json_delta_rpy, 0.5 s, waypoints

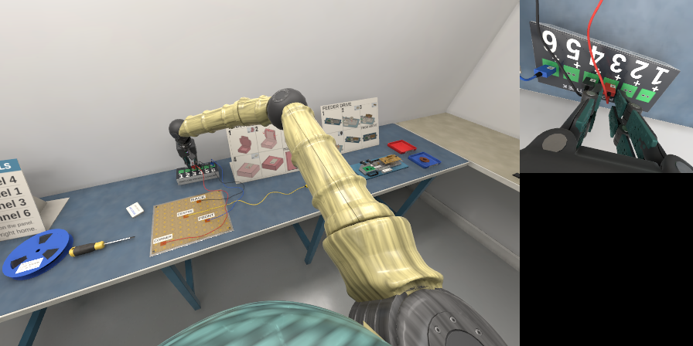R 977 -51 77, 27 -4 -96, 14 99 0, 22. Base. Head -25 41. Camera 127 -37 680, 68 -32 -66, -43 -90 0

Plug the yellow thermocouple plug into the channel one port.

{"arm": {"position": {"x": -1.7, "y": -1.0, "z": 37.9}, "rotation": {"roll": 0.4, "pitch": 0.5, "yaw": 0.0}}}
